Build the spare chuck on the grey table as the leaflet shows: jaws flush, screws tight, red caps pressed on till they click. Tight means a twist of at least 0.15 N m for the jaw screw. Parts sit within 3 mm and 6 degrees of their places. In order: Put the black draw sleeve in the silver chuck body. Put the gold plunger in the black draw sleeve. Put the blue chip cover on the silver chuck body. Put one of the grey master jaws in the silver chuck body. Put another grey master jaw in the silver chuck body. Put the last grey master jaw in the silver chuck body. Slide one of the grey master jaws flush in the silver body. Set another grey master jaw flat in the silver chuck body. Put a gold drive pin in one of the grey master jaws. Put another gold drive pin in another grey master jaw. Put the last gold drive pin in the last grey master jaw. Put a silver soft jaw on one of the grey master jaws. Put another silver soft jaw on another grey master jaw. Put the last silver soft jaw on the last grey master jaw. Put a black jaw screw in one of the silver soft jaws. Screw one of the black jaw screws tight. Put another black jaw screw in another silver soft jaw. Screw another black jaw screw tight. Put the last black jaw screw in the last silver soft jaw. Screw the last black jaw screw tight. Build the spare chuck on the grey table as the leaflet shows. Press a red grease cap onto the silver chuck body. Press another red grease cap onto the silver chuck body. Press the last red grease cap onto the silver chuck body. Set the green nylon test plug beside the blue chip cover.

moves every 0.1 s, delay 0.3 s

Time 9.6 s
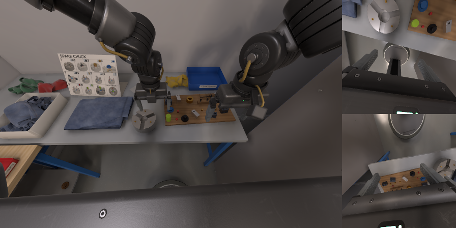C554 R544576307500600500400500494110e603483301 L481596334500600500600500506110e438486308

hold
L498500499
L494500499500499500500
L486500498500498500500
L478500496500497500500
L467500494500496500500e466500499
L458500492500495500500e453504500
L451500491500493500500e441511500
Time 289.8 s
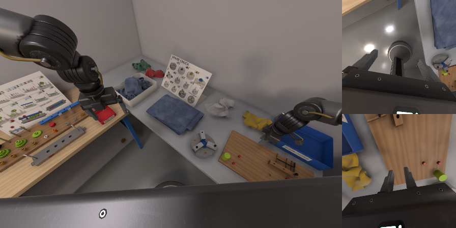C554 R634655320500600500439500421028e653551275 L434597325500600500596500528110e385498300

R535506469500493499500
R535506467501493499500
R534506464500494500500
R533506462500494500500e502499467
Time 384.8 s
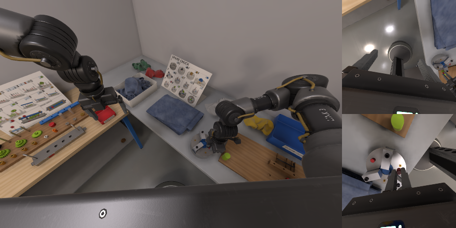C554 R554656310500600500504500400012e609563324 L434597325500600500596500528110e385498300

R501515500
R501514500
R500512499
R500509500
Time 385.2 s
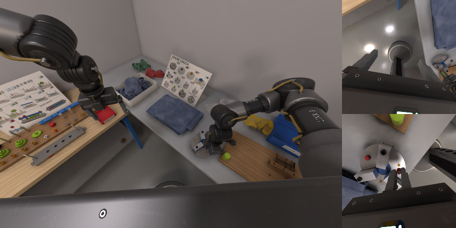C554 R552661310500600499506499400012e605567325 L434597325500600500596500528110e385498300

R500505500
hold
hold
hold
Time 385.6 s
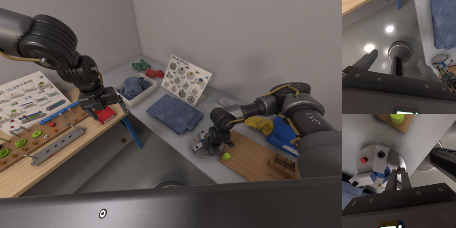C554 R552666309500600500506500400012e605571324 L434597325500600500596500528110e385498300

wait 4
R500501500
R500503500
R500504500
R500505500
R500506500
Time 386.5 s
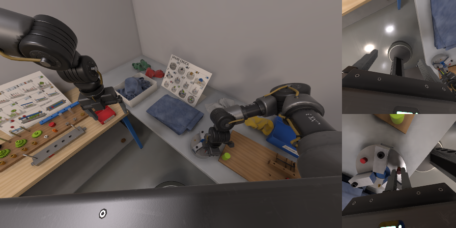C554 R552666310500600500506500400012e605571324 L434597325500600500596500528110e385498300

R500506500
R500506500
R500507500
R500500500
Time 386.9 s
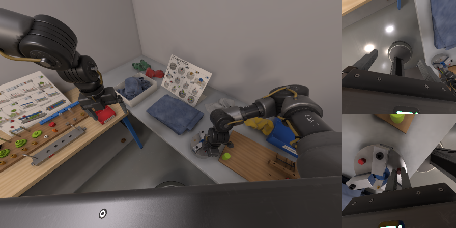C554 R552669310500600500506500400012e605573324 L434597325500600500596500528110e385498300

hold
hold
hold
hold
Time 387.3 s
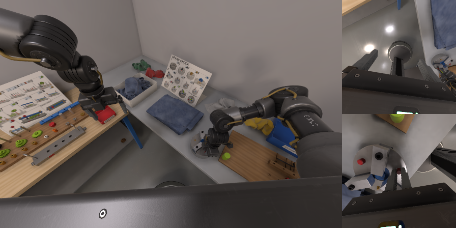C554 R552669309500600500506500400012e605573323 L434597325500600500596500528110e385498300

hold
R500500500500500500510
hold
hold
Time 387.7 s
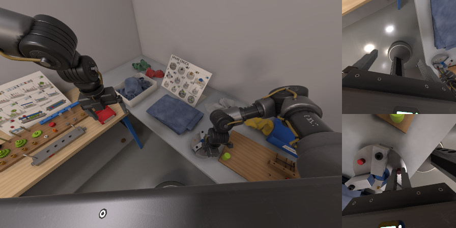C554 R552669310500600500506500400012e605573324 L434597325500600500596500528110e385498300

hold
R500499500
R500494500
R500487500
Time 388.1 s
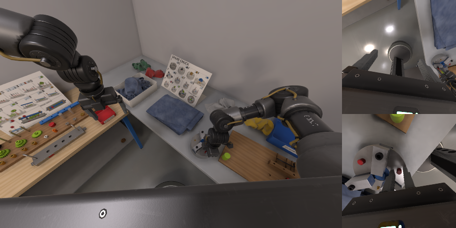C554 R552669310500600500506500400022e605573323 L434597325500600500596500528110e385498300

R500480500
R501476500
R503475500
R506478502500499500500
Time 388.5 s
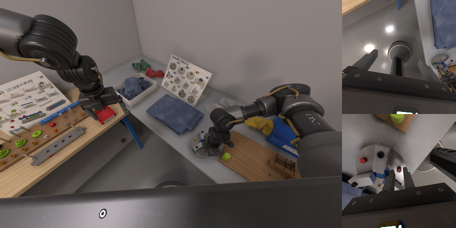C554 R552666310500600500506500400022e605572324 L434597325500600500596500528110e385498300

R512483504
R520487506500498500500
R529491509500498500500
R537494510500497500500
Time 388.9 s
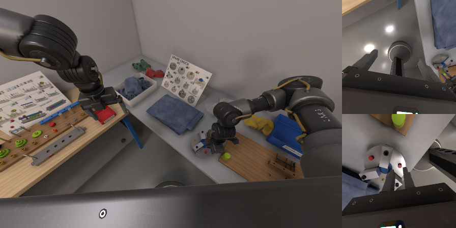C554 R554656310500600500507500400022e607564325 L434597325500600500596500528110e385498300

R543497510500496500500e543488470
R547498509500496500503e542487466
R548500507500496500500
R548502505500496500500
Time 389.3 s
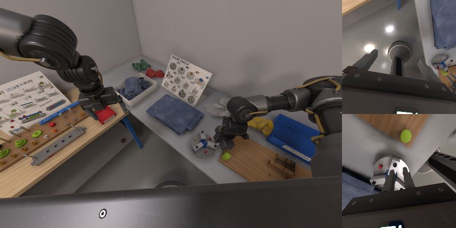C554 R566652314500600500510500401022e619559318 L434597325500600500596500528110e385498300

R546504502500496500500
R545505501500496500500
R544506498500496500500
R544506495500496500500
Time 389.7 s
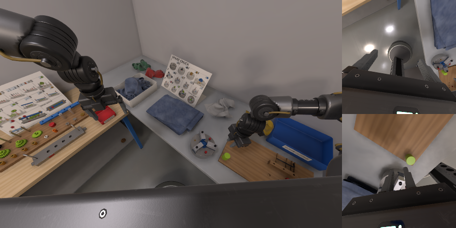C554 R588653317500600500517500401025e639555299 L434597325500600500596500528110e385498300

R543507493501496499503
R543507491501496499500
R542508488500496500500
R541508486500496500500
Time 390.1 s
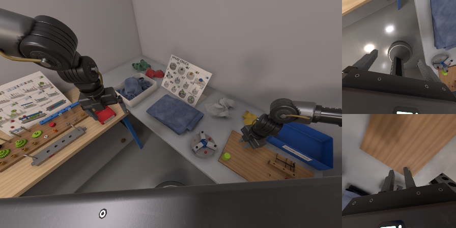C554 R604656316499600499522500402025e646555288 L434597325500600500596500528110e385498300

R540509483500496500500
R539509481500495500500
R539509479500496500500
R538509477500496500500
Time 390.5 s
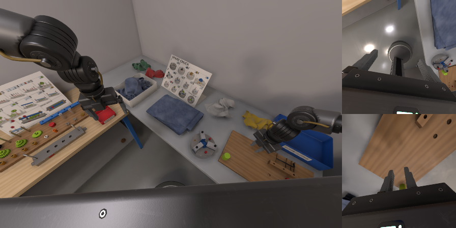C554 R622659311500600500528500404028e653554274 L434597325500600500596500528110e385498300

R537509474500496499500
R536509472501496499500
R536509469501496500500
R536509467500496500500
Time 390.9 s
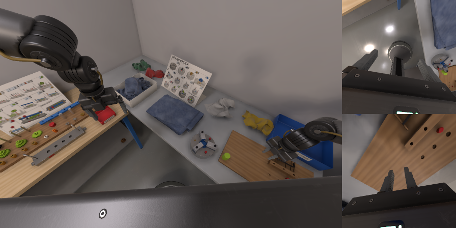C554 R638663302499600499534500406028e656553261 L434597325500600500596500528110e385498300

R533509466500496500500e501496474
R529509467500496500500e500498477
R525509471500497500500
R520508476500498500500
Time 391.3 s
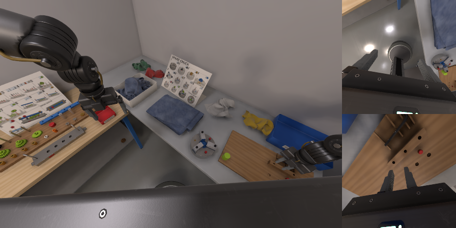C554 R653667289500600500539500408028e658551250 L434597325500600500596500528110e385498300

R513508482500498500500
R509508488
R504507494
R501506498
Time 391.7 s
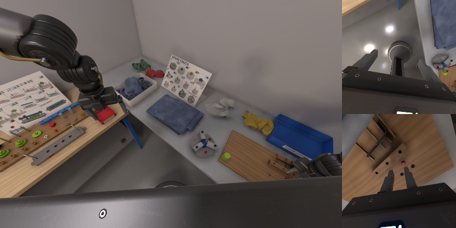C554 R662670277499600500543500410028e658550243 L434597325500600500596500528110e385498300

R500504500
hold
hold
hold
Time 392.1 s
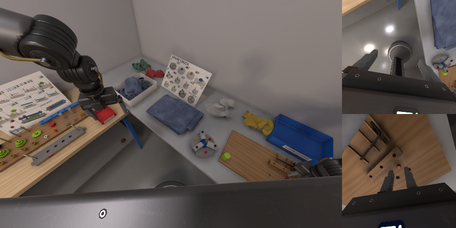C554 R664673275499600500544500410028e658550243 L434597325500600500596500528110e385498300

hold
R499507500
R499514500
R500516500
R500514499
R500509500
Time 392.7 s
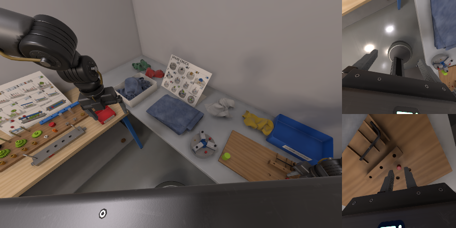C554 R664675275499600500544500410028e658551247 L434597325500600500596500528110e385498300

hold
hold
R499499500500500500472
hold
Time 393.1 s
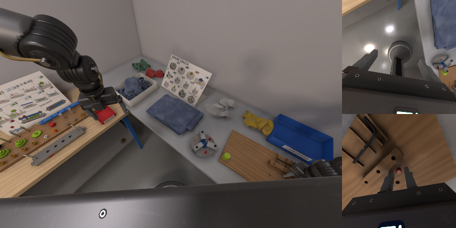C554 R664680275499600499544500410028e658553250 L434597325500600500596500528110e385498300

hold
hold
hold
hold
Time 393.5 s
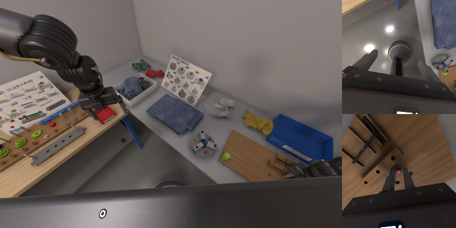C554 R664680275499600500544500410014e658553250 L434597325500600500596500528110e385498300

R500493500
R500485500
R500479499
R499476500
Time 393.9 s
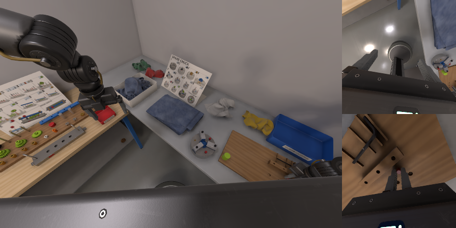C554 R664680275499600499544500410012e658553250 L434597325500600500596500528110e385498300

R498476503
R495478506500500500500
R489481513
R483483519
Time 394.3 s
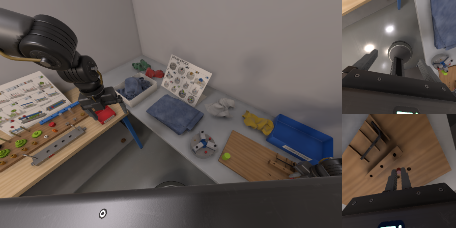C554 R664671275500600500544500410012e658550243 L434597325500600500596500528110e385498300

R476485526
R470486530
R465488535
R462490535
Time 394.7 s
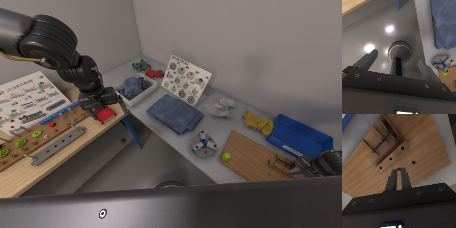C554 R658663281500600500544500410012e658548239 L434597325500600500596500528110e385498300

R459491535
R458492533500500500500
R458493532
R457493530
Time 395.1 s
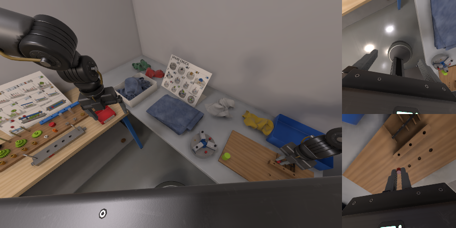C554 R644658295500600500544500410012e658550248 L434597325500600500596500528110e385498300

R456494528
R456494526
R455495524
R454496523e481506545
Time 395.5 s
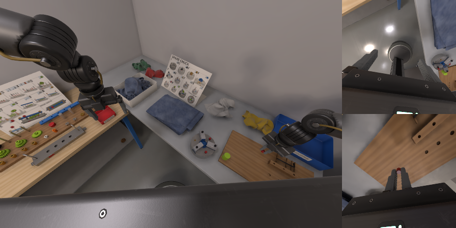C554 R626655308500600500544500410012e656553263 L434597325500600500596500528110e385498300

R453496521e478501547
R453496519
R452496517
R452498515
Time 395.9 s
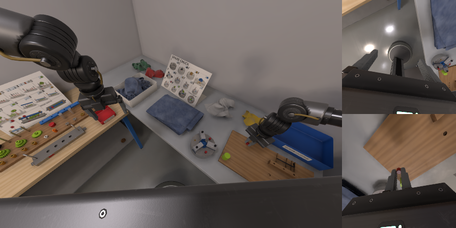C554 R605653319500600500544500410012e647556286 L434597325500600500596500528110e385498300

R451498513
R450498511
R449499510e460501540
R448500508e456499539
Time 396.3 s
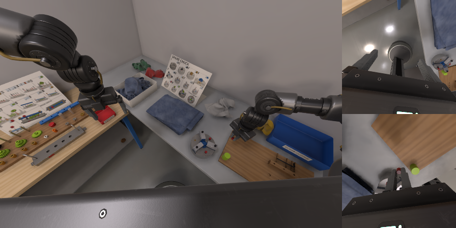C554 R585652325500600500544500410012e635558303 L434597325500600500596500528110e385497300

R446500507e452496538
R447501505e452495534
R450502503e451498529
R454504501
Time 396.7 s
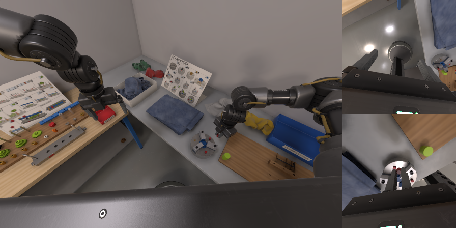C554 R566652329500600500544500410012e622558316 L434597325500600500596500528110e385498300

R461505500
R469507499
R479509499
R488512499
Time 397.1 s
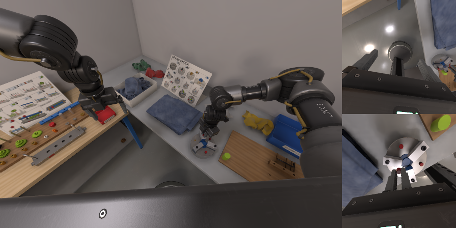C554 R546653330500600500544500410012e603558328 L434597325500600500596500528110e386498300

R495514500
R499516500
R500516500
R500515499
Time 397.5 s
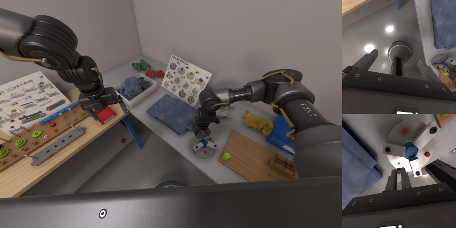C554 R538658330500600500544500410012e593562331 L434597325500600500596500528110e386498300

R500513499
R500510500
R500506500
hold
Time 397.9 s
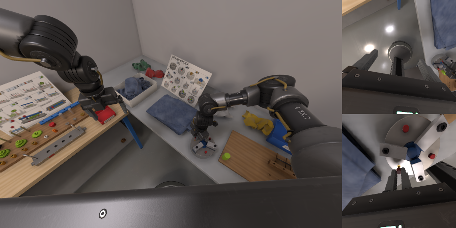C554 R538664329500600500544500410012e592567330 L434597325500600500596500528110e385498300

hold
hold
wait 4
R500501500
R500503500
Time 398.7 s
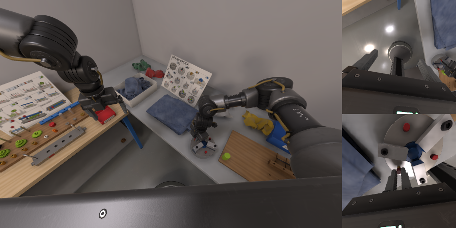C554 R538666330500600500544500410012e592569330 L434597325500600500596500528110e385498300

R500505499
R500505499
R500506500
R500506500
R500506500
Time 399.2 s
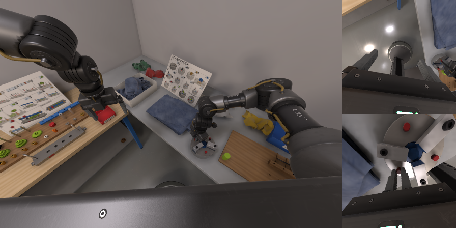C554 R538668329500600500544500410012e592570330 L434597325500600500596500528110e385498300

R500507500
R501508500
R500500500
hold
